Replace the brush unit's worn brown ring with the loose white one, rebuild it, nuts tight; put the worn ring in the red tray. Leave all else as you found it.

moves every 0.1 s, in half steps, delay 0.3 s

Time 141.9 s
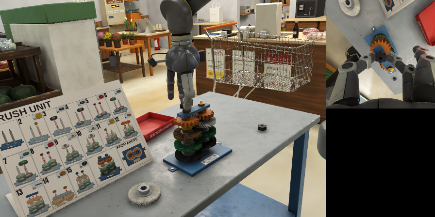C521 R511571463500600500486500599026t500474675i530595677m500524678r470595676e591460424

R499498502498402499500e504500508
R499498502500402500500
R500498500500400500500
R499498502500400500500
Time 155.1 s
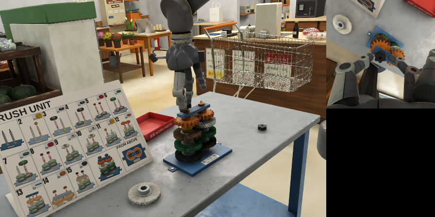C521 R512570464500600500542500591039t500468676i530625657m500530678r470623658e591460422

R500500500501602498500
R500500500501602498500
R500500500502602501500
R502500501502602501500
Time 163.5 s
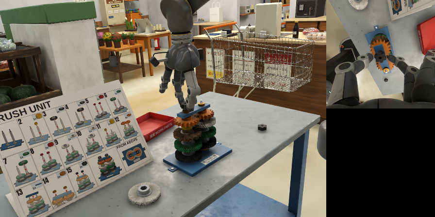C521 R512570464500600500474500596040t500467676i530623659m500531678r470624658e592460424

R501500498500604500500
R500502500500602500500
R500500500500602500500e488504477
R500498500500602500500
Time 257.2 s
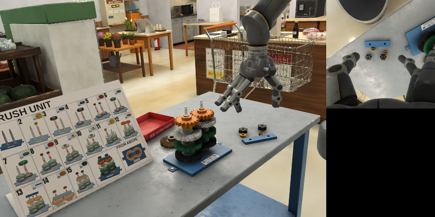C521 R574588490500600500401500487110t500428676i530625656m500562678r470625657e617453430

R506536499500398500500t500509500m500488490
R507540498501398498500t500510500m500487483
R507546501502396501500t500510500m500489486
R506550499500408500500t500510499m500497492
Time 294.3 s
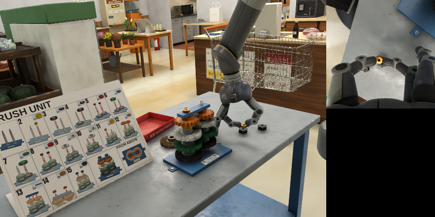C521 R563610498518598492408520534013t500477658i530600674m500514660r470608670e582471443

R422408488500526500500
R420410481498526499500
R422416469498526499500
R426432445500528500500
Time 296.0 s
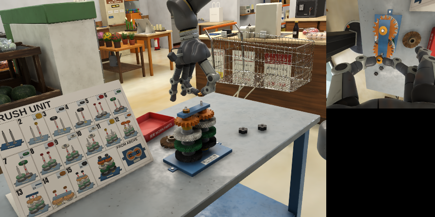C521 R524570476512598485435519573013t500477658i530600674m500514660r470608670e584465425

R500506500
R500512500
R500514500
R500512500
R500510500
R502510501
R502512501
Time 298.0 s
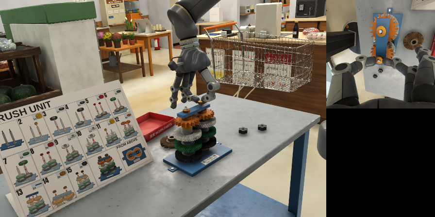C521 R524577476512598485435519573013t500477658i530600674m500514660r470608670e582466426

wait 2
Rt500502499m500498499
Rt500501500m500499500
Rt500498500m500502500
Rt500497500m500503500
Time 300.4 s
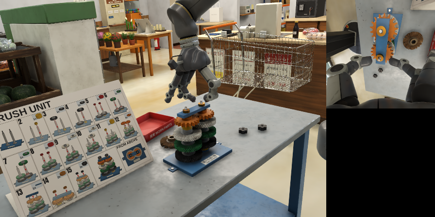C521 R524574476512598485435519573042t500466657i530624657m500532660r470624657e583465426

R582532557509526505500
R586556560509528505500e523490503
R584566556509528505500
R584570556510528503500
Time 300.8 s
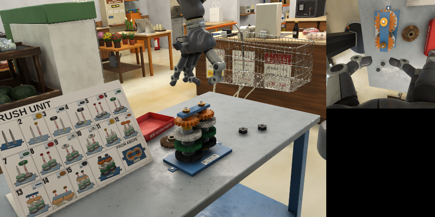C521 R531563481509599486440516579042t500466657i530624657m500532660r470624657e591461426

R585568557512530504500
R584568556513530503500
R573560550512526502500
R556546538509520502500
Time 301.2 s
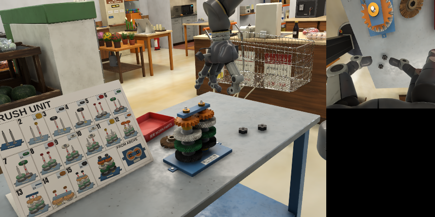C521 R549577494503600492458509590042t500466657i530624657m500532660r470624657e595459428

R537528525507512501500
R515512510
hold
R498500499500500500500
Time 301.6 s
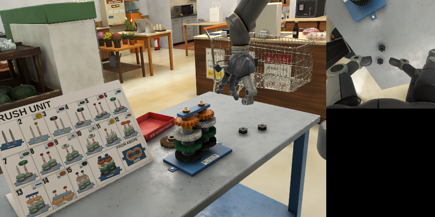C521 R564589504500600498475502597042t500466657i530624657m500532660r470624657e594461433

hold
hold
Rt500498503m500502503
Rt500490510m500515512
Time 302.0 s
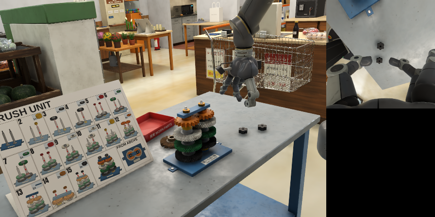C521 R567592506500600500479500598042t500466657i530624657m500532660r470624657e594461434

Rt500465520m500536519
Rt500453518m500545516
Rt500453508m500538507
Rm500524500
Rt500485497m500513498
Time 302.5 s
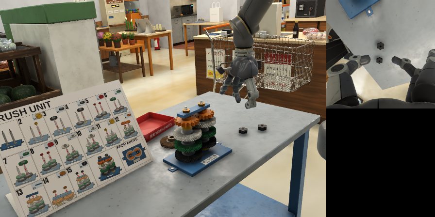C521 R567592506500600500479500598056t500461664i530624657m500540668r470624657e594461434

hold
hold
R500522500t500507500m500491500
R500546500t500511500m500488500
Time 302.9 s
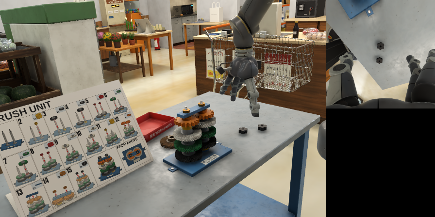C521 R567592506500600500479500598152t500410677i530624657m500588679r470624657e594461434

R500560500t500511500m500489500
R502560501t500509499m500490499e467524522
R502544501t500507499m500489499
R500526500t500507499m500489499
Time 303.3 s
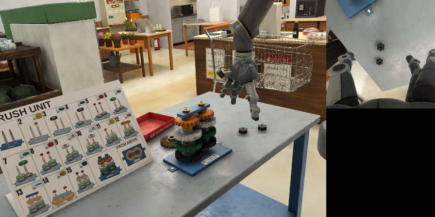C521 R567597506500600500479500598145t500414677i530624657m500582679r470624657e591463436

R501512498t500507500m500488500
Rt500507500m500487500
R500500500t500507500m500487501
Rt500508500m500487500
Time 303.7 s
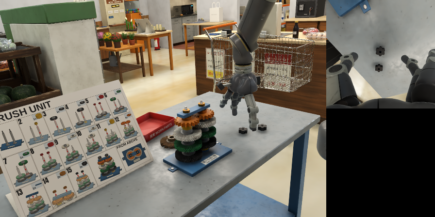C521 R567607506500600500479500598121t500424676i530624657m500569678r470624657e586467440

Rt500509500m500488500
Rt500509500m500488500
Rt500510500m500488500
R500512500t500510500m500488500
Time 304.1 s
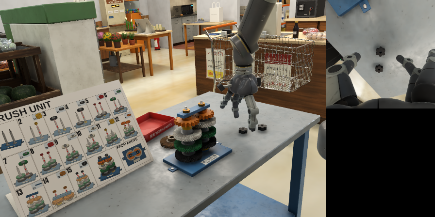C521 R567607506500600500479500598099t500432676i530624657m500554678r470624657e586467440

R500536500t500510500m500488500
R500548500t500510500m500495500
R502542501t500511500m500495500
R500524500t500511500
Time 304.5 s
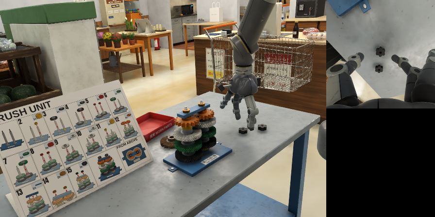C521 R567608506500600500479500598075t500442676i530624657m500540678r470624657e585468440

R500508500t500512500
Rt500512500
R501500498t500502499m500497499
Rt500503499i500495504m500492498r500494505
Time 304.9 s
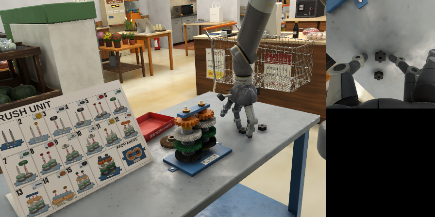C521 R567616506500600500479500598058t500452676i530624657m500533678r470624657e582472445

R500500500t500507500i500500499m500492500r500501500
Rt500512500i500501499m500492501
Rt500512500m500498501
hold
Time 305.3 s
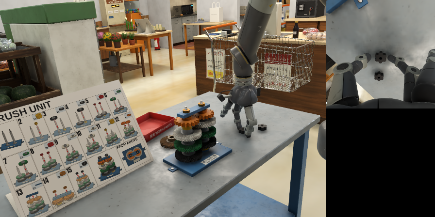C521 R567617506500600500479500598045t500461676i530624658m500529677r470623658e582472445

Rt500503499i500498502m500493498r500499501
Rt500506497i500493506m500483494r500494505
Rt500510496i500493506m500475490r500493506
Rt500512496i500492506m500478492r500492506
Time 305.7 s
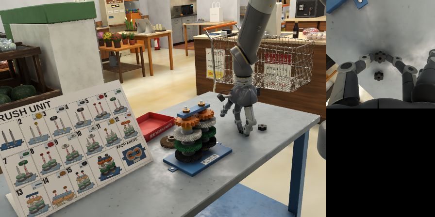C521 R567617506500600500479500598029t500472676i530625657m500524678r470624657e582472445

Rt500514496i500492506m500479492r500492506
Ri500492506r500492506
Ri500492505r500492505
Ri500492505r500492505
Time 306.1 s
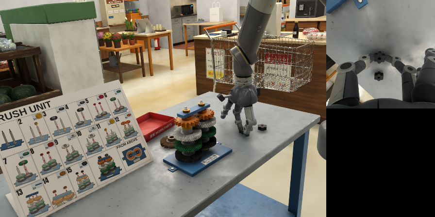C521 R567617506500600500479500598026t500471675i530618663m500520677r470618662e582472445

Ri500492505r500492505
Ri500492505r500492505
Ri500492505r500492505
Ri500494503r500493504
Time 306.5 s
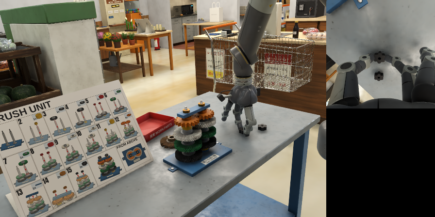C521 R567617506500600500479500598026t500471675i530608669m500520677r470608669e582472445

R500482500
R498452499500498500500
R488424495500478500500i500498501
R472406493500446500500
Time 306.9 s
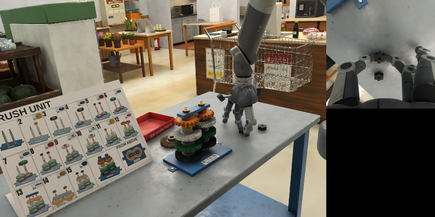C521 R567617506500600500479500598026t500471675i530599675m500520677r470599675e582472445

R455404489498418499500
R445408486498400499500e540472473
R439412483498390499500e533478478
R437414482500386500500e531484484
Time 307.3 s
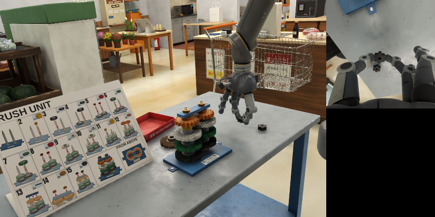C521 R565605505500600500467500594026t500471675i530597676m500520677r470597676e590464438

R439416483500388500500
R441420480498390499500
R442430476498392499500
R438440468500390500500
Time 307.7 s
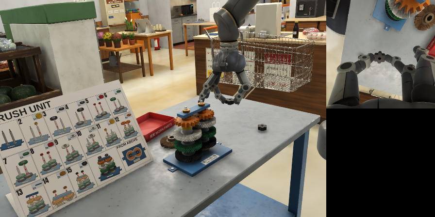C521 R551582502499600500406499535026t500471675i530596676m500520677r470597676e598459433

R439454458500388500500
R438466449500388500500
R438480439498388499500
R440494431498388499500
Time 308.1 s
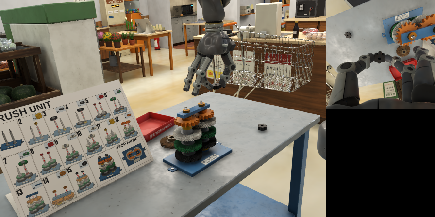C521 R540568497500600500407500462026t500471675i530596676m500520677r470597676e602457432

R438506424500390500500
R441514418500390500500e480504489
R445518422499398502500e479506491
R454516434499416502500
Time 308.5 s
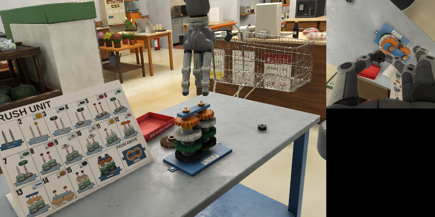C521 R525562483500600500479500402026t500471675i530596676m500520677r470597676e601457431

R471510456499444502500
R486504479499474502500
hold
hold
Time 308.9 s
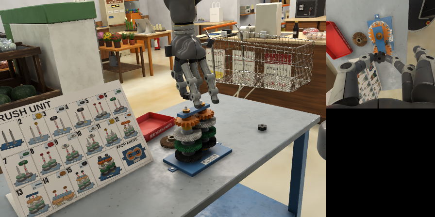C521 R513565466501600500552500415026t500471675i530596676m500520677r470597676e597459429

R502498501
hold
R500500500500500500500
R501512498
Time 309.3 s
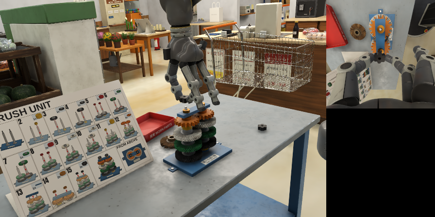C521 R511566463500600500562500422026t500471675i530596676m500520677r470597676e596459429

R504524498
R504524498
R501518498
hold
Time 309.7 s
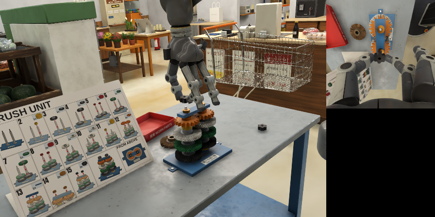C521 R512566463500600500562500421026t500471675i530596676m500520677r470597676e596459430

R500502500
hold
hold
R500500500500542500500
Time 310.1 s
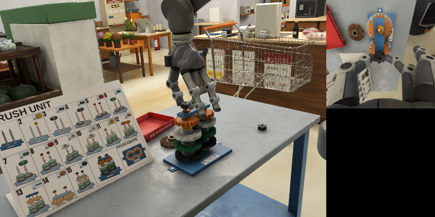C521 R512571463500600500562500421026t500472675i530596676m500521677r470597676e595460430

R500500500500584500500
R498500499500598500500
R498500499500600500500
R498500499500600500500
R499500502500600500500e490502481
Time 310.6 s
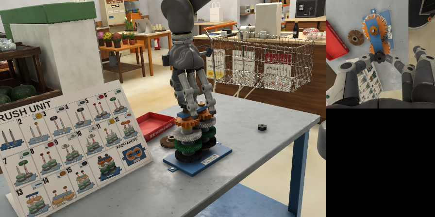C521 R512571463500600500543500410026t500472675i530596676m500521677r470597676e595460429

R499502502500598500500
R499502502500598500500
R499500502500600500500
R499502502500602500500
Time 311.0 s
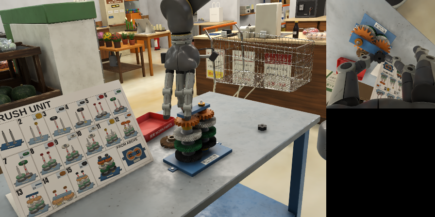C521 R511571463500600500468500405026t500472675i530596676m500521677r470597676e593460426

R499502502500602500500
R500502503500602500500
R500502503500604500500e488504480
R502502501500604500500
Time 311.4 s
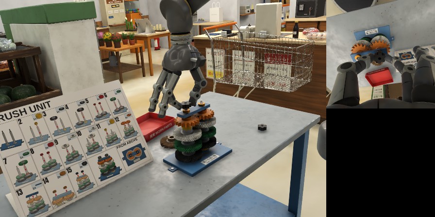C521 R511571463500600500411500454026t500472675i530596676m500521677r470597676e591460423

R502502501500604500500
R502502501500604500500
R502502501500602500500
R503502503500602500500e488504477
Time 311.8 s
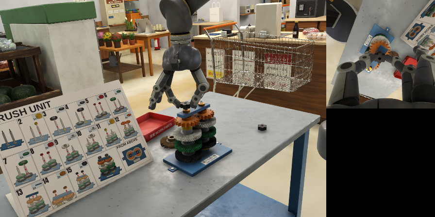C521 R511571464500600500405500531026t500472675i530596676m500521677r470597676e589461419

R504502501500604500500
R503502500500604500500
R503502500500606500500
R503502500500608500500
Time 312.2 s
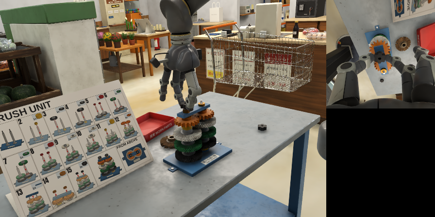C521 R511571464500600500465500594026t500472675i530596676m500521677r470597676e587462415

R503502500500608500500e483512468
R503502500500608500500
R503502497500610500500
R503504497500614500500
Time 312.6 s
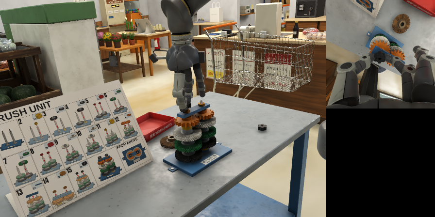C521 R512571464500600500544500590026t500472675i530596676m500521677r470597676e585463410

R503504497501614498500
R501504498501614498500t500514495i500499500m500480493r500499500e467530452
R501504498500584500500
R501502498500536500500
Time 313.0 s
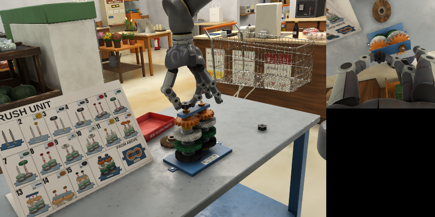C521 R512571464500600500593501536026t500472675i530596676m500521677r470597676e581466402

Rr500498500
hold
R500502500500500500500t500513496m500481493r500499500
Rt500506498m500491497r500501500
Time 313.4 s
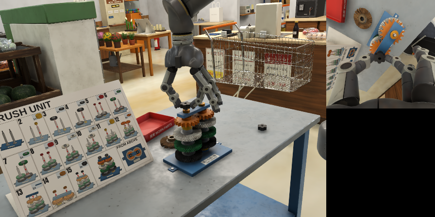C521 R512571463500600500594500467026t500472675i530595676m500521677r470596676e577470395

R497504500t500499500m500499500
R497504500500470500500t500498500m500501500
R497502500500422500500t500497500m500502500
R499500502500394500500t500496500m500503500
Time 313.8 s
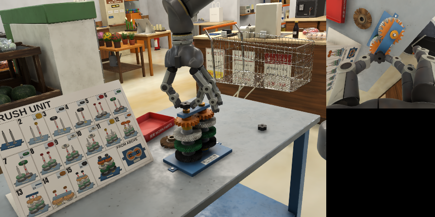C521 R512571463500600500594500466027t500471675i530595676m500521678r470595676e576470395

R500498503500386500500t500496500m500503499
R499498502500388500500t500498500
R500500500500390500500t500501500i500505497m500504500r500506497
R500500500499392502500t500501500i500516491r500516491
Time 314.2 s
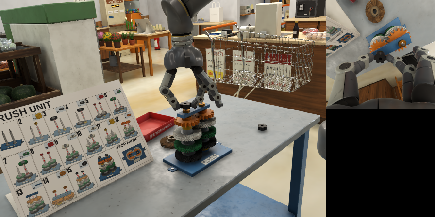C521 R512571463500600500599500514033t500469675i530595676m500525678r470595676e580467401

R500498500497394500500i500520488m500503501r500517490
R500498500500394500500i500519488r500516490e511492522
R500500500500394500500i500515489r500514490
R501500498500394500500i500509493m500501500r500511492
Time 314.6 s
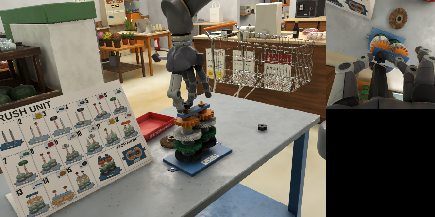C521 R512571464500600500545500589038t500468675i530604671m500529678r470605671e584463409

R502500501500396500500i500507495r500508493
R502500501500398500500
R500498500500398500500
R500500500498398499500r500502499
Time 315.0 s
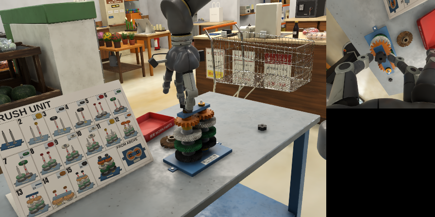C521 R512571463500600500475500597039t500468675i530621660m500530678r470620661e587462414

R500500500498398499500
R500500500500398500500e507500511
R500498500500398500500
R501500498500398500500
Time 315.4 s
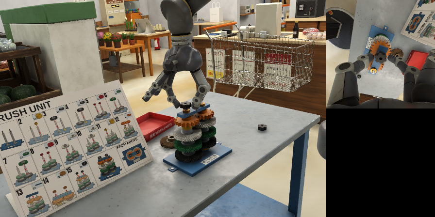C521 R512571464500600500409500541040t500468675i530625657m500530678r470625657e589461419

R500500503500400500500
R502500501500398500500
R500500500500398500500
R500500500500398500500
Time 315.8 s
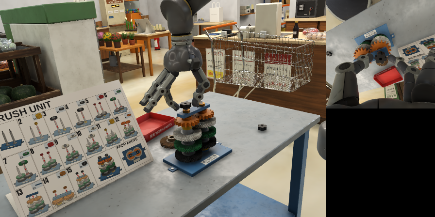C521 R512571463500600500406500465040t500468675i530624657m500530678r470625657e591460422

R500500500500398500500
R500500500500400500500e502500510
R500500500500404500500
R500500500500438500500
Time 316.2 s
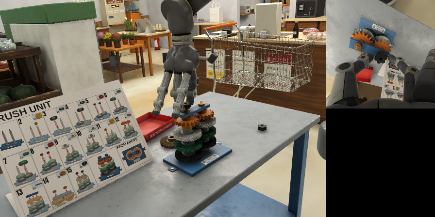C521 R512571463500600500459500409040t500468675i530624657m500530678r470625657e593460426

R502500501500478500500
hold
hold
Rt500502501m500496500
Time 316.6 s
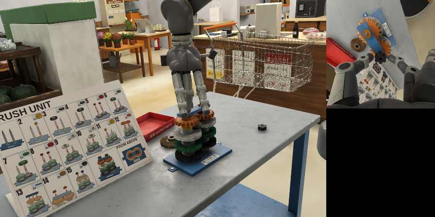C521 R512571464500600500515500401040t500468675i530624657m500530678r470625657e594460428

Rt500510501m500495500
Rm500495500
Rt500505500m500495500
Rt500503499m500496499
Rt500507497i500498502m500488496r500497502
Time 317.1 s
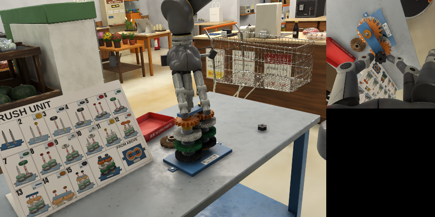C521 R512571464500600500515500401035t500470676i530624657m500528678r470625657e594460428

Rt500513495i500494505m500480493r500493506
Rt500516494i500492507m500478492r500493506
Ri500492507m500478492r500492506
Ri500492506m500478492r500492506
R498498499500504500500i500492506r500492506
